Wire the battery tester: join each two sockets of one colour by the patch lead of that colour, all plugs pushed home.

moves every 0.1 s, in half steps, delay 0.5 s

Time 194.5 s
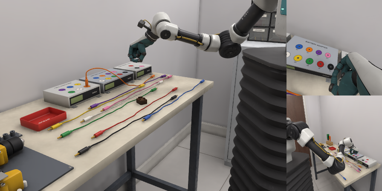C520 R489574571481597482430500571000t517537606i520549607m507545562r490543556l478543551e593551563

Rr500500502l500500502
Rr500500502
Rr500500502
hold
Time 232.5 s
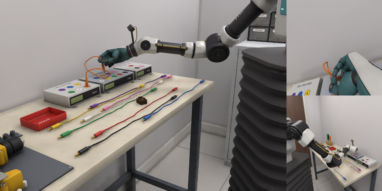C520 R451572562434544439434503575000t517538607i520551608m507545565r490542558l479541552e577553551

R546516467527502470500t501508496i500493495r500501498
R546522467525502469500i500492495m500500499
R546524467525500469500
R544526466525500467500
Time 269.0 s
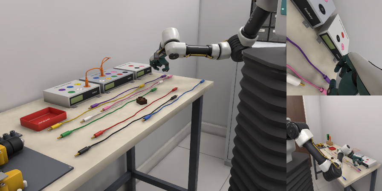C520 R521590593531588536424500565010t517529606i518564608m507544574r490540566l479539559e605556561

hold
hold
hold
Rt500505500i500496500
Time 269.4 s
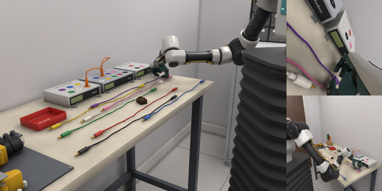C520 R521597593531588536424500565010t517529606i518564608m507544574r490540566l479539559e606559558

hold
R502498501i500495500
Rt500502500i500496501
R502498499i500496501
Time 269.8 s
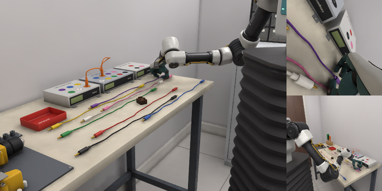C520 R521598593531588536424500565010t517529606i518564607m507544574r490540566l479539559e606559557

Rt500497500i500496500
Ri500495500
Ri500495500
Ri500496500
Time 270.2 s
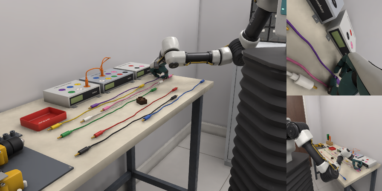C520 R521598593530588536424500565004t517534606i518561607m507544574r490540566l479539559e606559557

Ri500496500
Ri500496499
Ri500496499
Rt500501500i500500501
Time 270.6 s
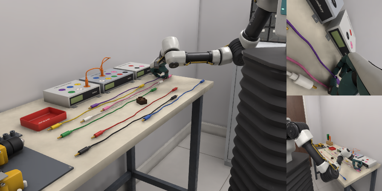C520 R521598593530588536424500565003t517532606i519556608m507544574r490540566l479539559e606559557

Rt500504499i500498499m500500499r500500499l500500499
Rt501505498i501497498m500500497r500500497l500500497
hold
Rt501504498i501496498m500500497r500500497l501500498
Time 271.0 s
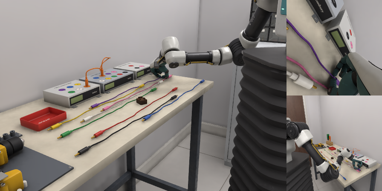C520 R521598593531588536424500565001t517531606i519551607m507544574r490540566l479539559e606559557

Rm500500497r500500497l501501498
Rm500500497l500501498
Rm500500497r500500497l500500498
Rt500504498m500500497l500500498
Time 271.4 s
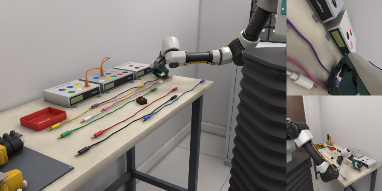C520 R521598593531588536424500565000t518533606i519551607m507544573r490540565l479539558e606559557

hold
Ri501495498m500500497r500501498l500501499
hold
hold
Rr500502499
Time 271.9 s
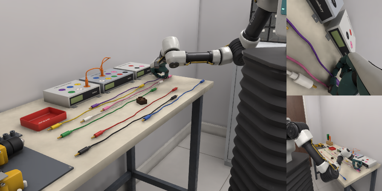C520 R522598593531588536424500565000t518534607i520551608m507544568r490540560l479540554e606559558

hold
Rt500505497i499494497
R499494496t500508496i500492495l500500499
R497482497498500501500i501491495m500501499r499501499
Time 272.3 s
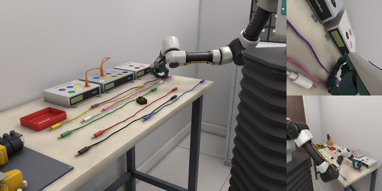C520 R522598594530588536424499565000t518534607i521551608m507544564r490541558l478541553e606559558

R488468497491504512500i502492495l500501499
R483460495480506522500t500505497i501494496
R473454493474510528500t500504498i501495497
R461452490473510530500m500500501r500499501l501499501
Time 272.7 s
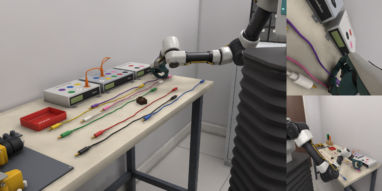C520 R521598593530588536424500565000t518534607i519551608m507544564r490542557l478541552e606559558

R450452485473510530500
R441452482473510530500
R435454481473510530500
R433458478473510530500
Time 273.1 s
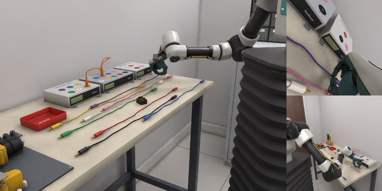C520 R519593593523593528426498567000t518534607i519551608m507545563r489543556l478542551e606555562

R433462480473510530500
R433464480473510530500
R431468478473510530500
R431468478473508532500
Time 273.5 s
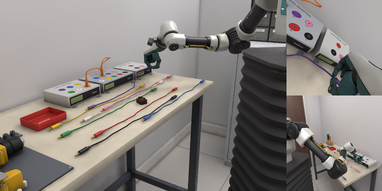C520 R508584589504600509431496573000t518534607i519551608m507545564r490542557l479541552e604548570

R429472477473510532500
R431474478473510530500t500505497i501494496m500499501
R429476477473510530500i501495497
R429478477473510530500t500504498
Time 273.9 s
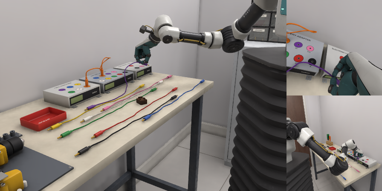C520 R494577585484598491437497578000t518534607i519551608m507545564r490542557l479541552e598547570

R431480478473510530500
R434484476473510532500t500505497i501494496
R441490480473510532500t500506497i501493496m500501499r500501499
R447496482473510530500t501507496i502492495l500501499
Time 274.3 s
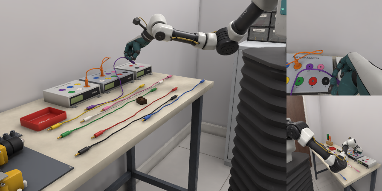C520 R479572580464590475443499582000t518534607i519551608m507544565r490542557l479541552e591549566

R457500484473510530500m500501499
R466506487473510530500t501508496i502491494m500500499r500500499
R480512490473510530500t501509495
R489514495476510529500t501506497i502493495
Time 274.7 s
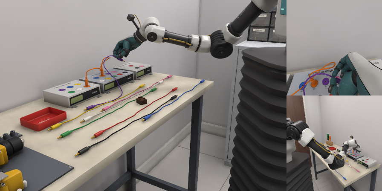C520 R464569576444574463448504585000t518534607i519551608m507544565r490542557l479541552e583551559

R497510495484506521500t500504498i501495497
Rm500500501r500500501
Rl501499501
R502498499
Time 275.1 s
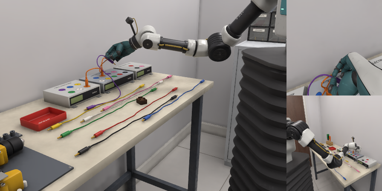C520 R455569573429554455452510587000t518534607i519551609m507545563r490543556l478542551e580553554

hold
hold
hold
R497494497493502504500
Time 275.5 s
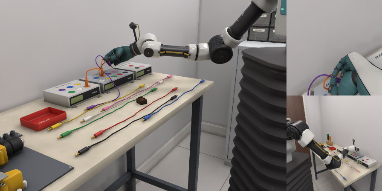C520 R454571572422541453454512588000t518534607i519551609m507545564r490543557l478542551e581555551

R492492498485504509500
R488492497480504511500
R490494497480504511500
R494496498
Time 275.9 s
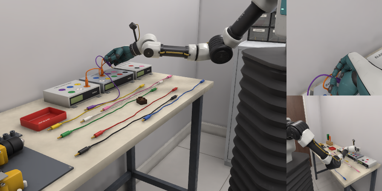C520 R454571573422541453454512588000t518534607i519551609m507545564r490543557l479541552e581555551

hold
R502494499498500501500
hold
R502496499500500500500
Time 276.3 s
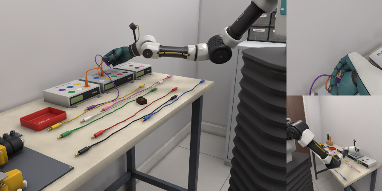C520 R452570572419532451455518587000t518534607i519551609m507545564r490543557l479541552e580555550

hold
R502492499
R505486497
R511478499505496495500
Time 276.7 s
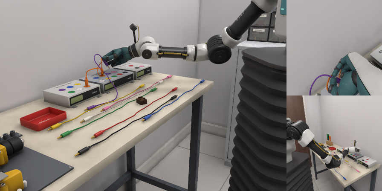C520 R451570572418528451455521587000t518534607i519551609m507545564r490543557l479541552e579554550

R518474501517492484500
R529472501527488476500
R540480504530488473500
R550492505530488473500m500500501
R557498505530486473500t500505497i501494496
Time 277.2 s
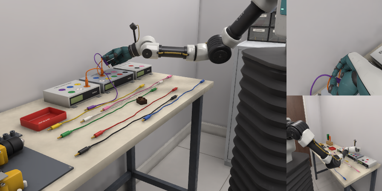C520 R451569572418529451455521587000t518534607i519551609m507545564r490543557l479541552e579554550

R562506506530486473500t501506497i502493495m499500500
R564510507530486473500t501507497i502492495m500500499r500500499l500501499
R564516507530486471500t501506497i502493495m500500498
R563518504530486471500t501507496
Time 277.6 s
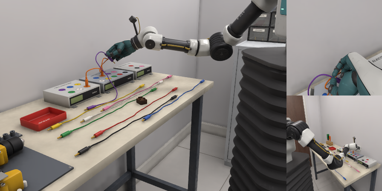C520 R457566573427549452452514587000t518534607i519551609m507545564r490543557l479541552e582552556

R563522504530488471500t500506497
R563522504530488473500t500505498i501495497
R561524504530486473500m500500501
R561526504530486473500m500500502r500500501l500499501
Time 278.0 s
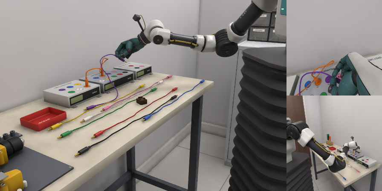C520 R470569575442570458446506584000t518534607i519551608m507545564r490543557l478541552e590550564

R559528503530486473500
R559532505530488471500
R557532505530488471500
R553534502530488473500
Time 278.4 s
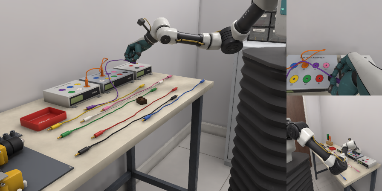C520 R483575577461587470440500580000t518534607i519550608m507545563r490543557l478542551e596548568

R552536499530486473500
R548534500530486471500
R541532501530488471500
R533532499530488473500
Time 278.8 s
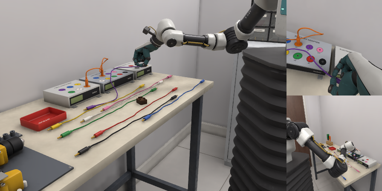C520 R495581579480597487432496574000t518534607i519550608m507545564r490543557l478541552e602548570

R526530496530488473500
R519526497530488473500
R514524495530488471500
R508522494530488471500
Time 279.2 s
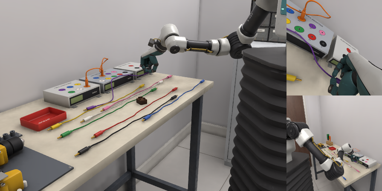C520 R505589580499600506425496566000t518534607i519550608m507545564r490543557l478541552e605553565

R503514495525490478500
R501506496513494489500
hold
hold
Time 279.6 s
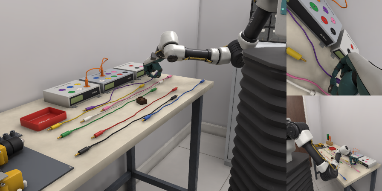C520 R511595581516595526420497559000t518534607i519550608m507545565r490543557l478541552e603560555

R501496498500500500500
R501496498
Rt500504498i501496498
Rt500501499i500499499
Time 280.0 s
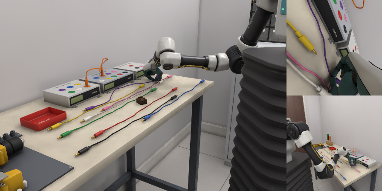C520 R512597581526588540416500554000t518534607i519551608m507545565r490543557l478541552e599564545

Rt500499500i500501500
Rt500496500i499503500
Rt500494501i499505500
Rt499491500i498515500m500498503r500498503l501499503
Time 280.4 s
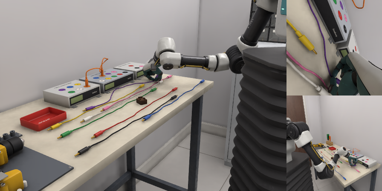C520 R512597581526588540416500554000t518534607i519551608m507545565r490543557l478541552e599564545

Rt500494499m500499505r500498504l501499504
Rt500497499i499508499m500499507r500499502l500499502
Rm499500506r500500502l500500502
Rr500500502
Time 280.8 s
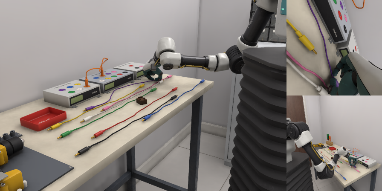C520 R512597581526588540416500554002t518531607i519553609m507545565r490543557l478541552e599564545

hold
R502492499m500501501r500500502l500500502
R502488499r500500502
Rt500502500r500500502
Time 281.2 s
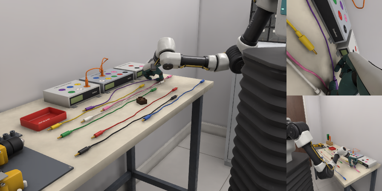C520 R512597581526588540416500554015t517525606i517566608m507543571r490541561l478539555e599564545

Rt500503500r500500502l501500501
hold
hold
R500496500500510500500i500498500
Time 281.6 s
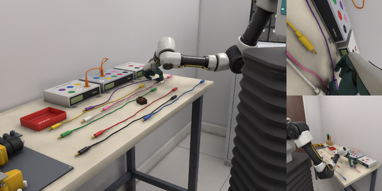C520 R512597581526588540416500554015t517525606i517567608m506543574r490541563l478540558e599564545

R500496500500520500500t500503499i501496499m500500499r500500499l500500499
R500496500500530500500t500500499i500499500m500500501r500499500l500500501
R502498501500534500500t501504499i501496499m500500499r500500499l500500499
R502496501500536500500t500500501i500500501m500500501r500500501l500500501
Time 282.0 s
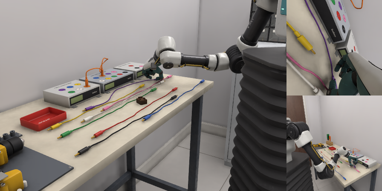C520 R512596581526588540416500554013t517527606i517567608m506544574r490541566l479540559e599564546

R502496501500538500500i500501500
R504496501502538501500
R504498501502536501500
R504502499500528500500
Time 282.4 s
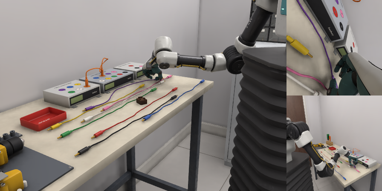C520 R512596581531588535425500566010t517529606i518564607m506544574r490540565l479539559e596564543

R502504499500520500500
R502506499500512500500
R502506501
hold
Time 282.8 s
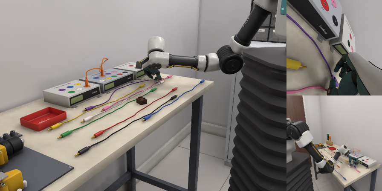C520 R513596581539588527444500583010t517529607i518565607m506544574r490540566l478539560e588563540

R501498498
hold
Ri499500501
hold
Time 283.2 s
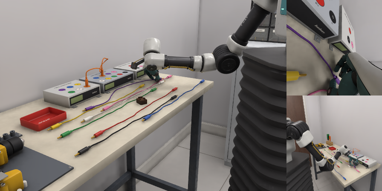C520 R513598581542588521455500589010t517529607i518565607m506544574r490540566l478539560e584562538

R502498499t500505500i500496501
R504498499i500495500
Ri501495500
Ri501495500
Rt500501500i500495500
Rt500497500i500495500
Ri500495501
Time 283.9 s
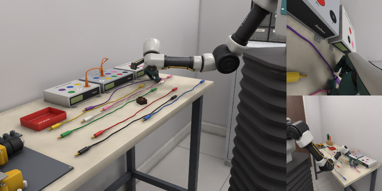C520 R513598581542588521455500589009t517530607i518564608m506544574r490540566l478539560e583562538

Ri500495500
Ri501495500
Ri501495499
Ri501496499
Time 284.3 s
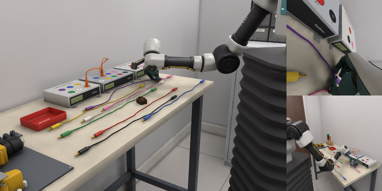C520 R513598581542588521455500589001t517535607i518558608m506544574r490540566l478539560e584562538

Rt501501500i499500500
Rt501504499i500498499m500500498r500500498l501500498
Rm500500497r500500497
Rm500500497r500500497l500500497
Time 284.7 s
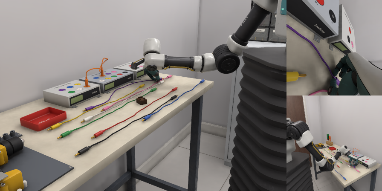C520 R513598581542588521455500589002t517532607i519553608m506543574r490540566l478539560e584562538

Rm500500497r500500497
Rm500500497r500500497l500500498
hold
Rm500500498r500501498l500501498
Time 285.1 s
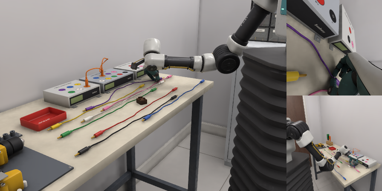C520 R514598581542588521455500589000t517533607i519550607m506544574r490540566l479539559e584562538

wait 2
R502492501t500502498m500500499
R500484500499500502500
R496472501496504515500
R490462497492508529500t500501499
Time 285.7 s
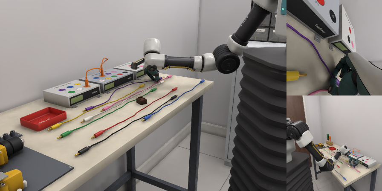C520 R514598581542588521455500589000t518534607i519551608m506544568r490541560l478540555e584562538

R482456497490508539500
R474454495489508541500m500500501
R464452495487510540500r500500501
R455452492487510540500
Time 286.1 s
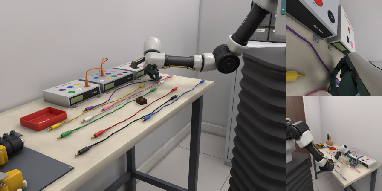C520 R513597581541589521455500589000t518534607i519551608m506544567r490541560l478541554e584562538

R447454490488510538500
R443456489488510538500
R443460489487510540500
R440462490489510541500
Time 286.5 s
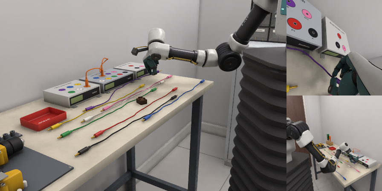C520 R508589581519597513460496592000t518534607i519551608m506544568r490541560l478541554e587561544

R440464490489510541500
R439466488489510541500
R439470488489508541500
R437472487489508541500
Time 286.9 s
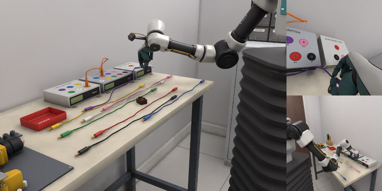C520 R497581579493600504468494595000t518534607i519551608m506544568r490541561l478541554e585559547

R437474489489510541500
R437476489487510540500
R441482488487510540500
R445484490490510539500
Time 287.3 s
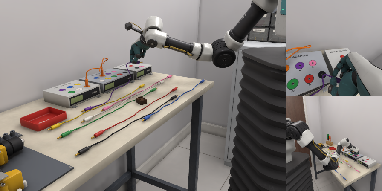C520 R483575577467594498477494597000t518534607i519551608m506544568r490541561l478541554e582558547

R451490489489510541500
R455494490489510541500
R463502490489510541500
R470506494489510541500
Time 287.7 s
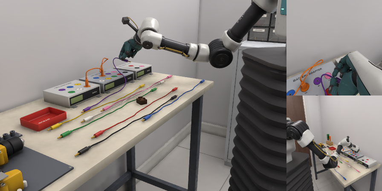C520 R470570575443582493484497599000t518534607i519551608m506544568r490541561l478541554e578558543

R483512495489510541500
R493516496488508538500
R499512498491506525500
R501502498497502512500
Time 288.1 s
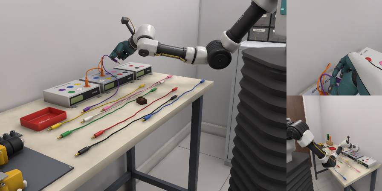C520 R459568573423563493491501600000t518534606i519551608m506544568r490541561l478541554e576558539

hold
hold
hold
hold
